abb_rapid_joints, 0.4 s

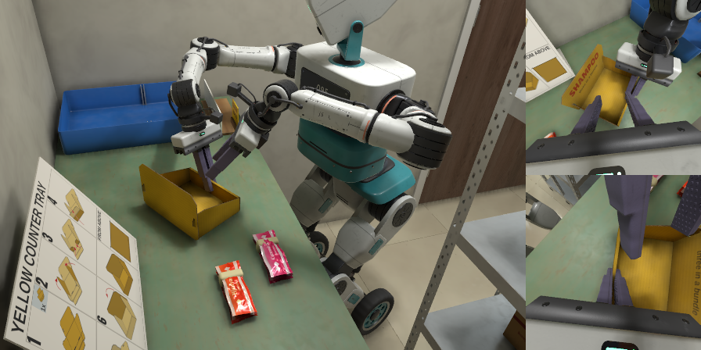R joints 100 21 -94 78 112 -79 -48, 505 -16 33, -8 30 -95, 97 24 0, 6. L joints 115 40 -97 105 101 -59 23, 524 51 144, 38 -45 -81, -70 -71 7, 56. Torso joints 196. Base. Camera 949 835 748, -48 -66 -58, -82 57 3
T_ROB_R: MoveAbsJ [99.7,20.7,-94.2,77.7,112.3,-79.3,-48.2], vmax, fine, tool0;
T_ROB_R: g_MoveTo 5.6;
T_ROB_L: MoveAbsJ [114.7,40.4,-96.8,104.7,100.7,-59.3,23.0], vmax, fine, tool0;
T_ROB_L: g_MoveTo 55.8;
Set_torso [196.5];
Set_base [0.0,0.0,0.0];

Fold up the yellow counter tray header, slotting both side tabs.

T_ROB_R: MoveAbsJ [99.0,19.8,-94.2,75.8,111.7,-78.9,-49.5], vmax, fine, tool0;
T_ROB_R: g_MoveTo 21.7;
T_ROB_L: MoveAbsJ [119.7,41.3,-102.2,110.6,91.9,-61.7,47.2], vmax, fine, tool0;
Set_base [0.0,0.1,0.0];
